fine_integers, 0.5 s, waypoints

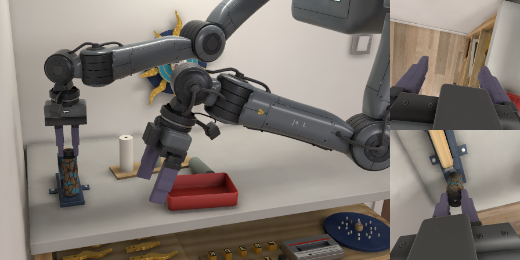R 645 -154 140, 0 0 -100, -99 12 0, 24. L 516 160 185, 36 0 -93, 0 -100 0, 94. Base. Camera 717 964 609, -31 -88 -35, -95 32 3
64458,-15436,13960,20868,-23431,4,2393,51561,15991,18525,30893,-8,5670,9400,0,0,0

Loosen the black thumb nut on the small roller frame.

64475,-15455,14034,30344,-8083,21,993,51596,15987,18541,30946,4,5488,9400,-20,2,1
